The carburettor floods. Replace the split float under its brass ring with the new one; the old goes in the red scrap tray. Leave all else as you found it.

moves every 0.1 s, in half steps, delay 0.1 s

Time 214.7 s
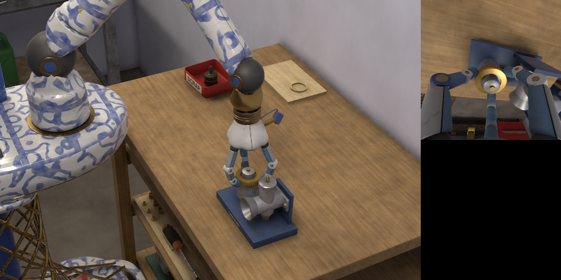C537 R519756555504600492494493400053t500465646i530517647m471518646e469641600

R499500502504612491500
R499500502504612491500
R499500502502612489500
R501500503502612489500i485495495m512488495
R502500501504610491500
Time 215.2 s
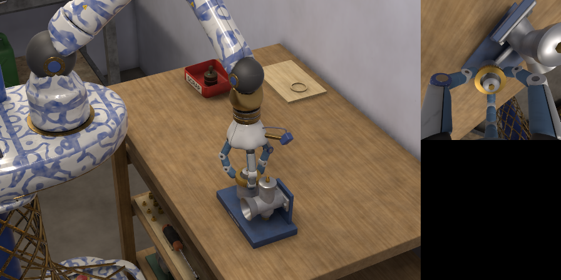C537 R519756555504600492410500457053t500464646i530516647m471517646e472646610

R502500501504608491500
R502500501501588491500
R502500501500564493500
R500500500501534496500t500511497i486493495
hold
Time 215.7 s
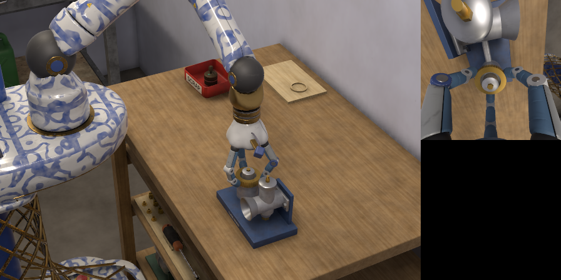C537 R519756555504600492406506534053t500464646i529518646m470516646e475651616

Ri487491495m514491496
R502502501498500499500
hold
hold
R500500500500490500500t500509498i490493497m511493497
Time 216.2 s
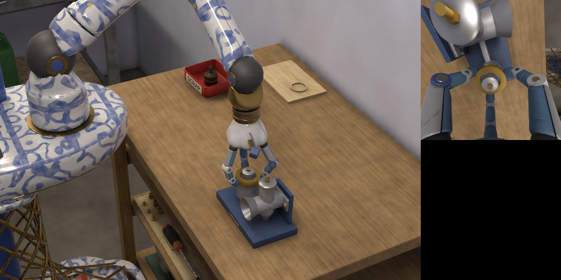C537 R519756556504600492407507537053t500464646i529518646m470516646e474651616

R500500500499476502500t500503499i496498499m504498499
R500502500497448505500t500499500i500501500m499500500
R500502500496422507500t500499500i501501500m499501500
R498500499496404507500t500498500i501500500m498501500
R500500500495394508500t500498500i502500500m498502500
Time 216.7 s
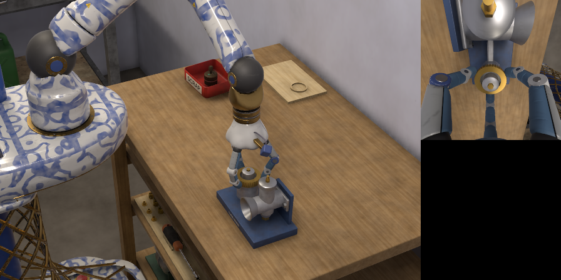C537 R519756556504600492400503492057t500462647i530520647m469516646e473647611

R501500498495390508500t500496500i503501500m497502500
R501500498495388508500t500498500i503501500
R500498500496390509500i503501500m498501500
R500498500495390511500m499502501
R500498500495388508500
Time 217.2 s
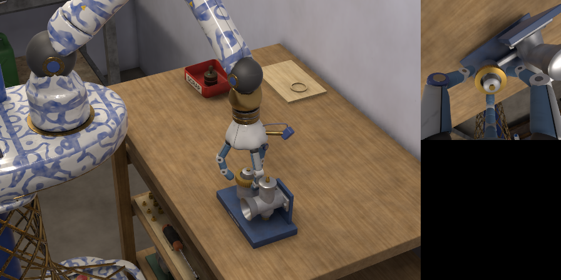C537 R519756555504600491456494410064t500459647i534521647m466518646e470641602

R500498500496388509500i501500500
R498500499496390509500
R500500500496390509500m500501500
R500500500495390508500
R500498500495390508500
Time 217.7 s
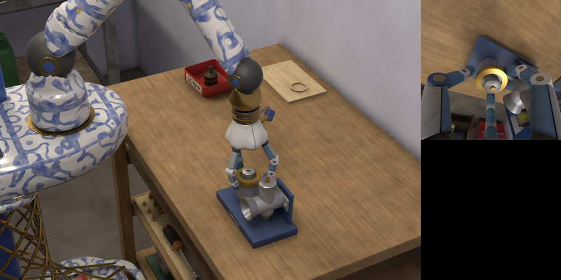C537 R519756555504600492556491418065t500459647i535521647m465520647e466638592

R500500500495390511500m499500500
R501500498495390511500
R500500500496390509500
R498498499496390509500
R498498499495390508500
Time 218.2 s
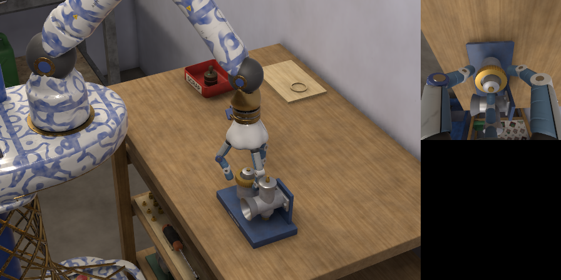C537 R519756555504600492598498519066t500459647i535521647m464520647e463636583

R500500500495390508500
R500500500495390508500
R500500500495390511500
R500500500495390511500
R500500500495394508500t500503500i498498500m503499500e494502477
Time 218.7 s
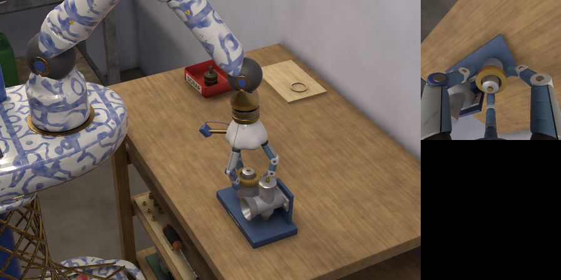C537 R519756555504600491543506590066t500459647i535521647m464520647e461636575

R500500500496416507500t500505500i496497500m504498500
R500498500497442505500t500505500i496497500m504497500
Rt500504500i496498500m504497500
R498500499500504500500t500507499i491495498m509495498
R499500502502538497500t500514495i482490493m519490493
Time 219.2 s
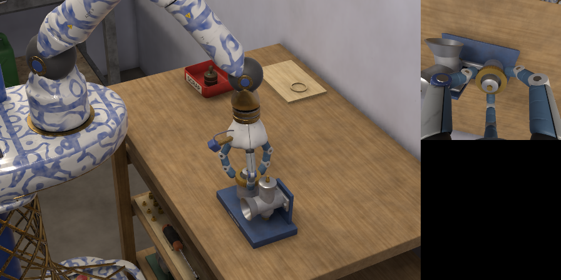C537 R519756555504599491491510599055t500465647i531517647m468518647e460636572

R500500500504566493500t500519493i476487489m525486489
R500500500505592492500t500514495i481490492m520488492
R500500500505606492500t500512497i483492495m517490494
R500498500504612491500t500510497i485493495m516490494
R500498500505612489500m515491495
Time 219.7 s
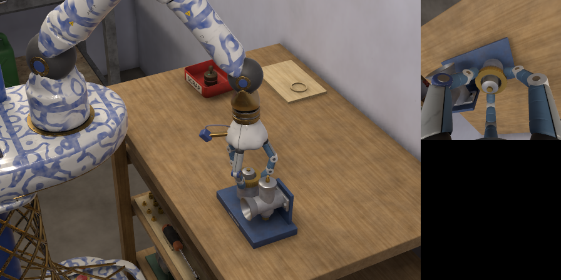C537 R519756555503600491569504572052t500467646i530517646m469518647e462636579

R500500500505610489500t500509498i486493496m514491495
R500500500505610489500t500508498
R502500501505614489500i486493496
R500500500505612489500
R501500498505610489500i486494495
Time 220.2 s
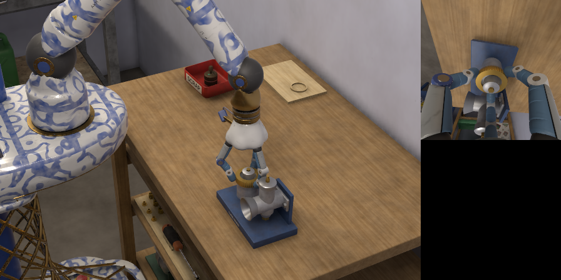C537 R519756556503600492597495476053t500467646i531517647m469518647e465637588

R501500498505612489500
R501500498502612489500
R498500499502612489500t500507498i485495495m512491495
R498500499503612488500
R498500499503612488500t500508498i484495495m513491495
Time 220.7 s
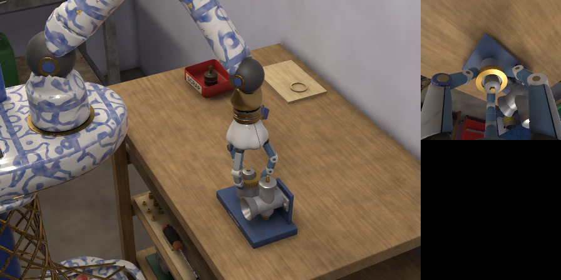C537 R519756556503600492536491407053t500467645i531517647m470518646e468639597

R498500499504612491500t500510498i482494494m514490495
R498500499504612491500t500512497i480493493m516490494
R498500499502610489500
R497500501502610489500
R497502501504612491500i482494494m514491496
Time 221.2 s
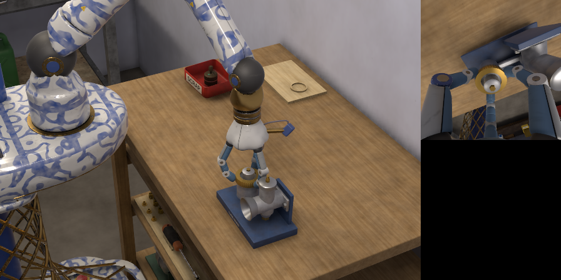C537 R519756555503600492436496423052t500466646i531516647m470516645e471644606

R497502501505614489500
R497500501502612489500t500511497m513493497
R497502501502606489500i483495494m512493497
R499502502503588492500i484496495m512494497
R498500499502564494500t500510497i485497495m511495498
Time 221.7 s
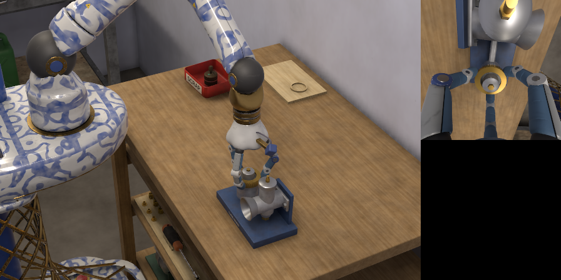C537 R519756555504600492401505515053t500465647i530516646m470515645e474650614

R498500499501534496500t500511497e502512518
Ri487497496
R499502502498502499500i487496496
hold
hold
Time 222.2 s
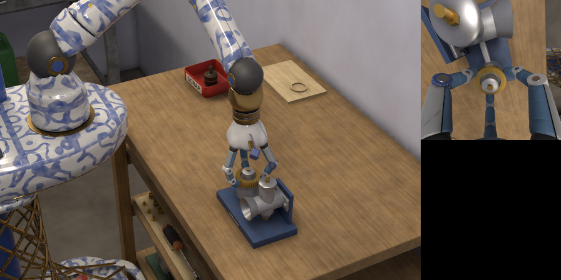C537 R519756555504600492407507537053t500465647i530516646m469516646e475652617

R499500502497490501500t500508497i490497497m509497498
R499500502496476502500t500503499i497499499m503499499
R499502502497448505500t500499500i501500500m500501500
R497502501496422507500t500499500i501501500m499501500
R500500500496402507500t500499500i501501500m498501500
